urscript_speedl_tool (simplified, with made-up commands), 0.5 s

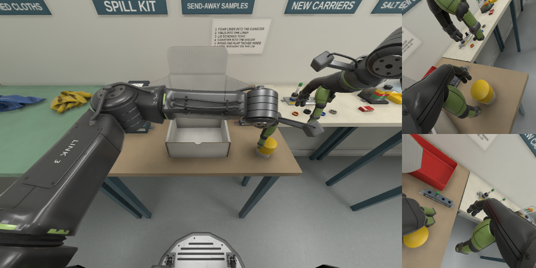R 330 264 355, 0 100 0, 16 0 99, 79, tips 15 -1 125, 24 92 125, 6 92 125, -10 40 66, -22 39 59. L 218 346 320, 12 99 6, -60 12 -79, 67, tips 15 -6 125, 24 -88 125, 7 -88 125, -10 -42 57, -22 -41 52. Base. Head 0 46. Camera 1259, 0 72 69, 100 0 0

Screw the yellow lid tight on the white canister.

right: speedl(in_tool([0.037, -0.021, 0.032, 0.01, -0.01, -0.72]), a=5)
right: rq_move(71)
right: set_thumb([0.000, 0.015, 0.001])
right: set_index([0.000, -0.008, 0.000])
right: set_middle([0.000, -0.008, 0.000])
right: set_ring([0.000, 0.000, -0.003])
right: set_little([0.000, 0.001, -0.002])
left: speedl(in_tool([-0.086, 0.065, -0.056, 0.14, 0.44, -0.43]), a=5)
left: rq_move(70)
left: set_thumb([0.000, 0.000, 0.000])
left: set_index([0.000, 0.000, 0.000])
left: set_middle([0.000, 0.000, 0.000])
left: set_ring([0.000, 0.003, 0.012])
left: set_little([0.000, 0.003, 0.012])
set_base([0.000, 0.000, 0.000])
set_head([0.00, 0.00])
